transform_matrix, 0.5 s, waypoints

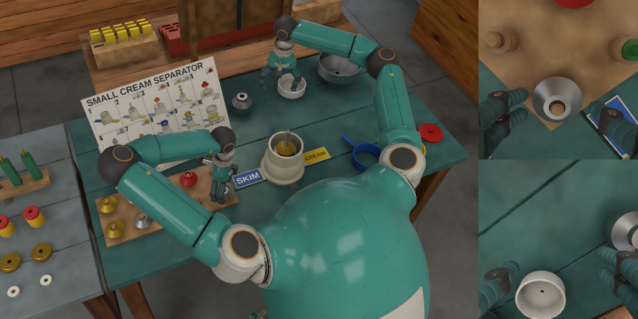R 610 -235 124, 0 0 -100, 63 77 -1, 80, tips 0 -49 145, 12 48 146, -12 48 147. L 390 100 34, -1 0 -100, 64 -77 -1, 62, tips 0 40 146, 12 -39 147, -12 -39 147. Base. Camera -264 448 1174, 51 -31 -80, -50 -87 2
right matrix: -0.775 0.632 -0.002 0.610 0.632 0.775 -0.005 -0.235 -0.001 -0.005 -1.000 0.124; gripper: 0.080; thumb: 0.000 -0.049 0.145; index: 0.012 0.048 0.146; middle: -0.012 0.048 0.147
left matrix: 0.767 0.642 -0.009 0.390 0.642 -0.767 -0.001 0.100 -0.008 -0.005 -1.000 0.034; gripper: 0.062; thumb: 0.000 0.040 0.146; index: 0.012 -0.039 0.147; middle: -0.012 -0.039 0.147
base: 0.000 0.000 0.000

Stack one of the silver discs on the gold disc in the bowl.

right matrix: -0.770 0.637 -0.003 0.610 0.637 0.770 -0.003 -0.235 0.000 -0.005 -1.000 0.124
left matrix: 0.766 0.643 -0.005 0.390 0.643 -0.766 -0.006 0.100 -0.007 0.001 -1.000 0.020; gripper: 0.060; thumb: 0.000 0.037 0.146; index: 0.012 -0.037 0.147; middle: -0.012 -0.035 0.147
